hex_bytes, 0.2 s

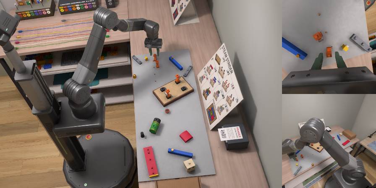R -82 1476 1537, -1 100 -1, -98 0 22, 37. Base. Camera 1548, -9 77 63, 99 12 0

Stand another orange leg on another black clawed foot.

7FC7FF90B800800800A8D800800800
